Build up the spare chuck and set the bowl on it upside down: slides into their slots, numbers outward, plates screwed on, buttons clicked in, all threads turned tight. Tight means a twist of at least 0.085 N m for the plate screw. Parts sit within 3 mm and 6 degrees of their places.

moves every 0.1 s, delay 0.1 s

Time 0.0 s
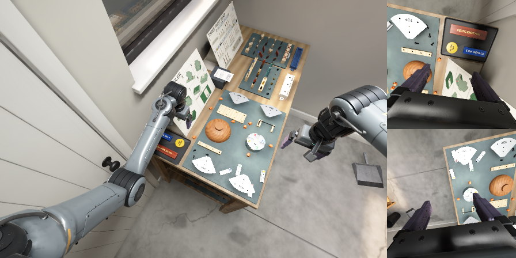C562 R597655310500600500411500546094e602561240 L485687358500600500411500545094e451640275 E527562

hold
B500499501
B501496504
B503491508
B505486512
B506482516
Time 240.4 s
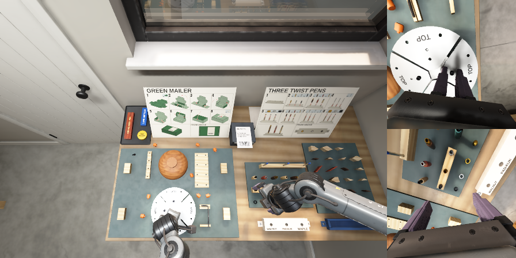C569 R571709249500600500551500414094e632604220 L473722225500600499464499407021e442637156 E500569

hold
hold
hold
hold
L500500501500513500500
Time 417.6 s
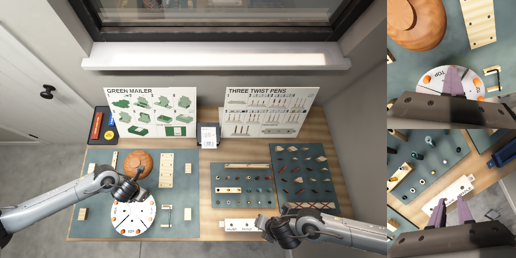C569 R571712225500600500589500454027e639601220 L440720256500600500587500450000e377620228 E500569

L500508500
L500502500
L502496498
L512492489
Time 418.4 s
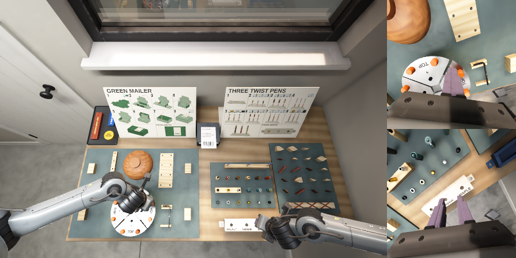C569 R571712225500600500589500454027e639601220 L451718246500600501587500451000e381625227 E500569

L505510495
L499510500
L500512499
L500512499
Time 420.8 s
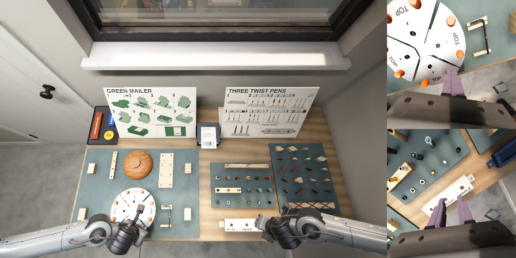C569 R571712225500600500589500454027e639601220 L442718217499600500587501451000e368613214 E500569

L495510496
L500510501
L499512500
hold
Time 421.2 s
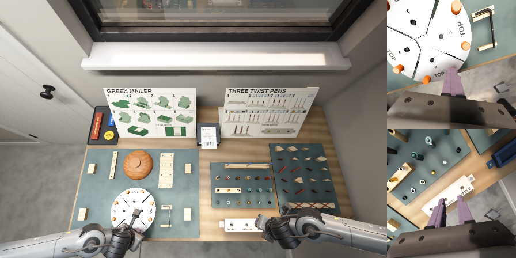C569 R571712225500600500589500454027e639601220 L441720216500600501587500450000e368613213 E500569

hold
L499504500
L499500500
L499499500
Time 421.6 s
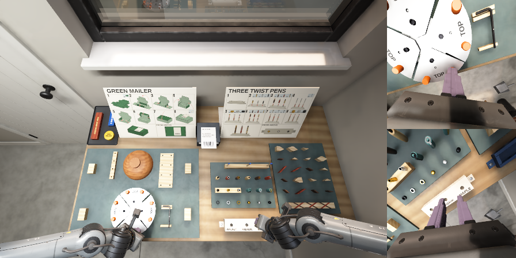C569 R571712225500600500589500454027e639601220 L441720216500600501587500450000e368613213 E500569

hold
hold
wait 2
L500493500
L500488503500501500540
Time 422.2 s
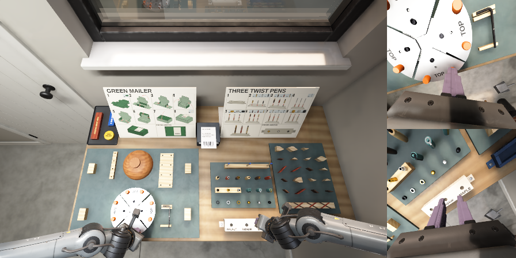C569 R571712225500600500589500454027e639601220 L441719216500600500587500451000e367612213 E500569

L497490518500504500540
L495494535500507500540
L492497551500510500540
L490498559499512500540
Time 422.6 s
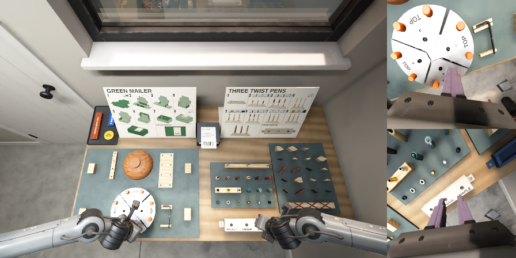C569 R571712225500600500589500454027e639601220 L439716230500600501581500442007e368611219 E500569

L489498563499513500540
L490498564500513500540
L490498563500513500538
L490498563500513500500
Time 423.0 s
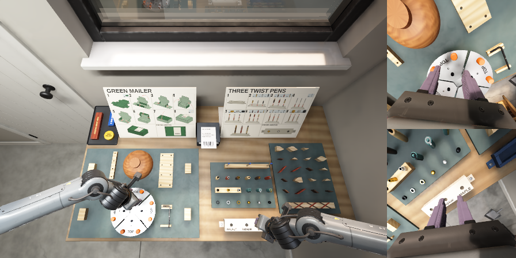C569 R571712225500600500589500454027e639601220 L434715258500600500568500427065e371612230 E500569

L489498563500513500500
L490499561500512500500
L492500552500510501500
L494502540500508500500
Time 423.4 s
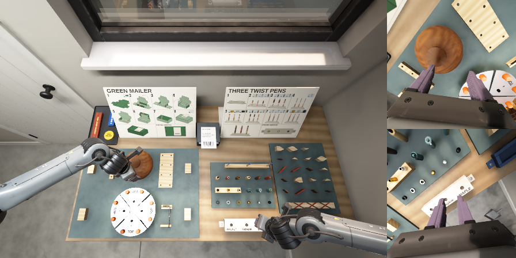C569 R571712225500600500589500454027e639601220 L429714284500600500554500416074e377612242 E500569

L496509523500505500500
L498513509
L500510501
hold
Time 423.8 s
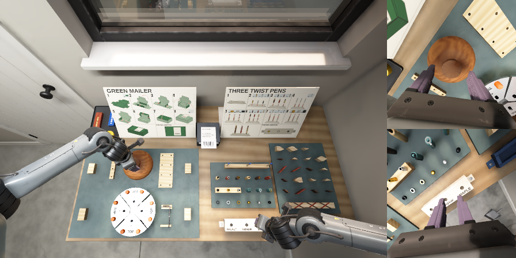C569 R571712225500600500589500454027e639601220 L428718290500600499550499414074e381614245 E500569

hold
hold
L501506500
L501511500501500500500
L501512500
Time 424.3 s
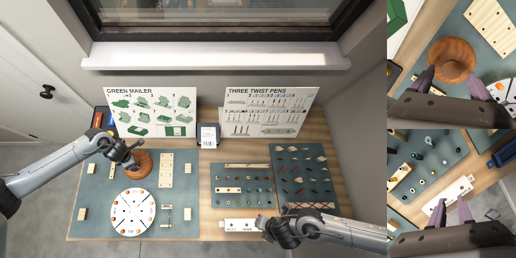C569 R571712225500600500589500454027e639601220 L429720290500600500551500414074e381615245 E500569

L499509500500500500460
L500505500500500500460
L501501500500500500460
hold
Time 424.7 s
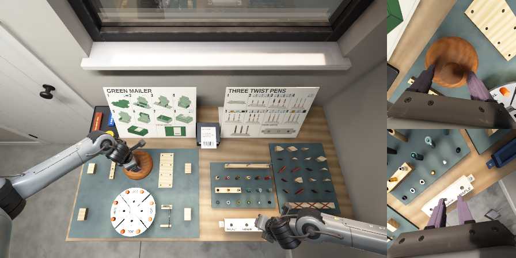C569 R571712225500600500589500454027e639601220 L429723290500600500550500414071e382616245 E500569

L500500501500500500460
L500500500500500500460
L500499500500500500490
L500492500500500500490
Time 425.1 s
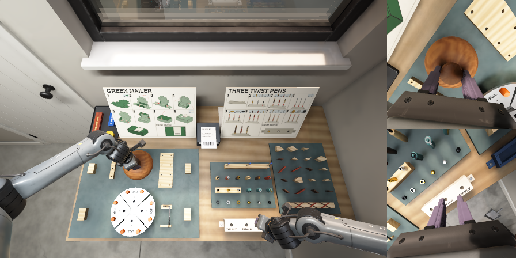C569 R571712225500600500589500454027e639601220 L429723290500600500550500414049e382616245 E500569

L500482500500500500490
L500468498
L500459491500498500500
L501461473500492500500
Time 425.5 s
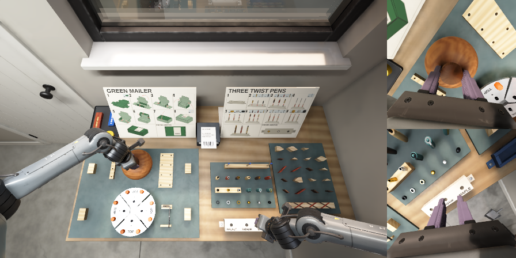C569 R571712225500600500589500454027e639601220 L429713289500600500551500414049e377611244 E500569

L503471453500487500500e478484480
L504484439499484500500
L504492434499482500500
L504496433500481500500
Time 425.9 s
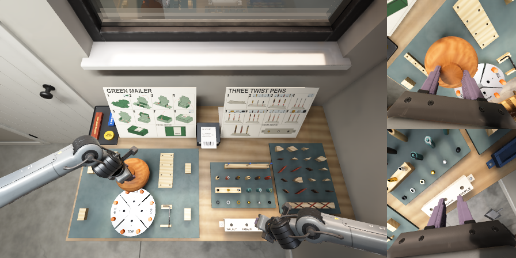C569 R571712225500600500589500454027e639601220 L430702268500600500567500426049e369605233 E500569

L504497434500482500500
L504499442499484499500
L504501454499487499500
L502507472500492500500
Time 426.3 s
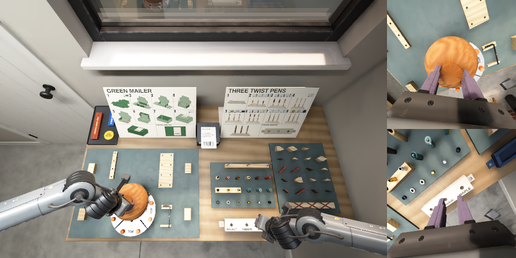C569 R571712225500600500589500454027e639601220 L432701241500600500584500446049e364602222 E500569

L500513488
L500510497
L500503500
hold
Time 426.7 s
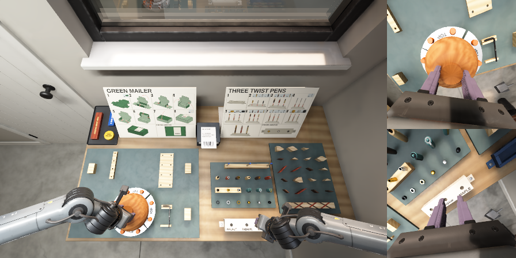C569 R571712225500600500589500454027e639601220 L432705236500600500587500450049e363603220 E500569

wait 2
L500500501
L500501501
L500502500
L500503500499500500500
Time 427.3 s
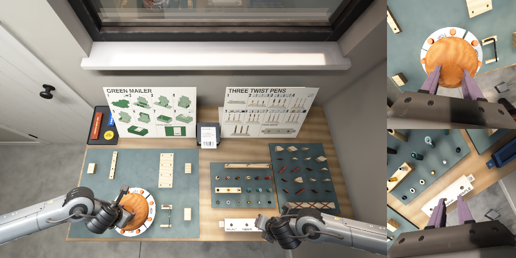C569 R571712225500600500589500454027e639601220 L432705236500600501587500450049e364603220 E500569

hold
L500502501
L500502500
L500502499
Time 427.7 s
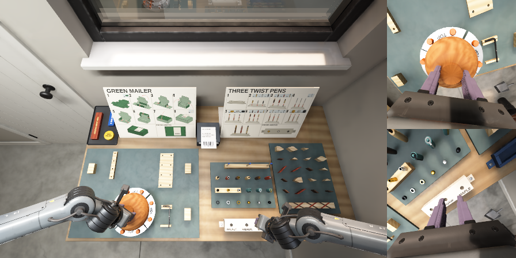C569 R571712225500600500589500454027e639601220 L432706236500600500587500450049e364604220 E500569

L500503500
L500503500
hold
hold
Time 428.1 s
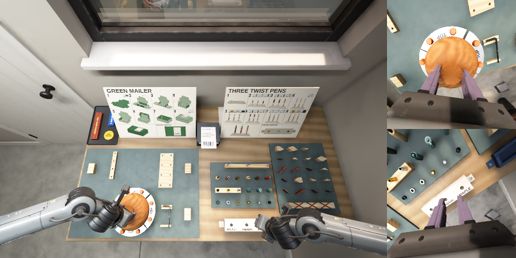C569 R571712225500600500589500454027e639601220 L432707236500600500587500450049e364605220 E500569

hold
L500502500
L500505500
L500506500
L500506501500500500521
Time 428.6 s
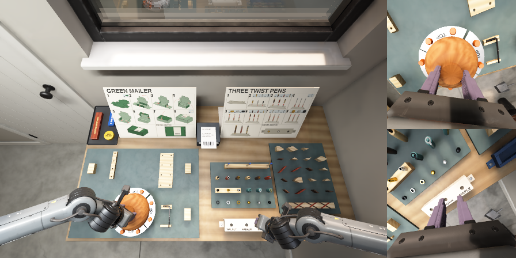C569 R571712225500600500589500454027e639601220 L432709236500600500586500450049e365605220 E500569

hold
L500501500
hold
hold
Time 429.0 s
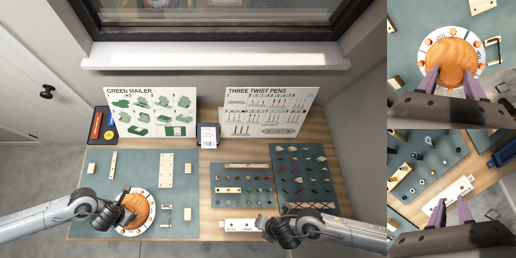C569 R571712225500600500589500454027e639601220 L432710236500600500586500450070e365606220 E500569

hold
L500499500
L500493500
L497486502
L487484508
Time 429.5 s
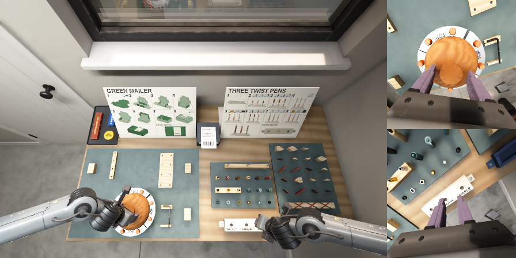C569 R571712225500600500589500454027e639601220 L432708236500600500586500450070e364604220 E500569

L476485516
L462488525
L453492532
L452494532
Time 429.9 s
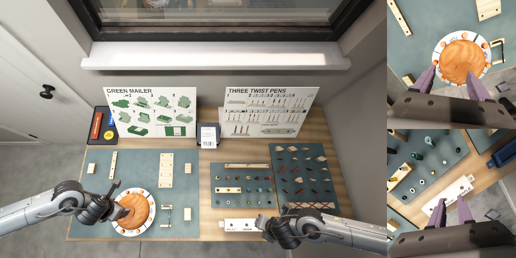C569 R571712225500600500589500454027e639601220 L419702245500600500587500450070e359592218 E500569

L458495528
L470497520
L482498512
L493499506
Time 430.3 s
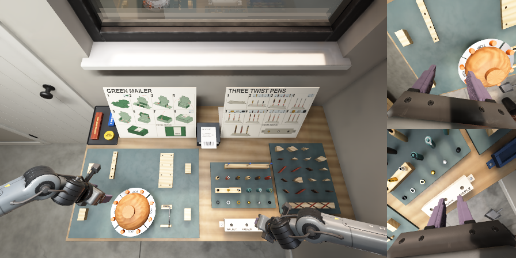C569 R571712225500600500589500454027e639601220 L403700255500600499587500450070e357586216 E500569

hold
hold
L500500499
hold
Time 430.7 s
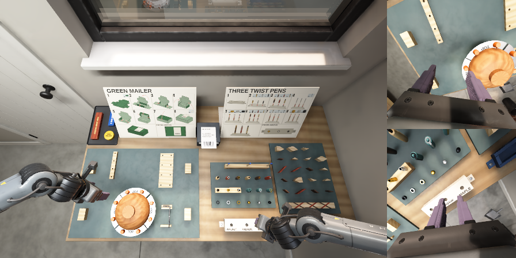C569 R571712225500600500589500454027e639601220 L402700256500600500586500450070e357586216 E500569

hold
hold
hold
hold
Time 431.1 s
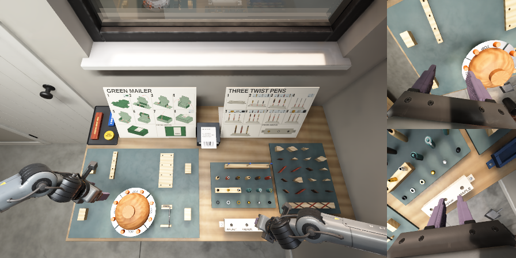C569 R571712225500600500589500454027e639601220 L402700256500600500586500450070e357586216 E500569

hold
hold
hold
hold
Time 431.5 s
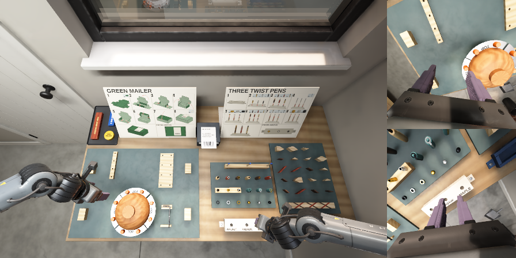C569 R571712225500600500589500454027e639601220 L402700256500600500586500450070e357586216 E500569

done
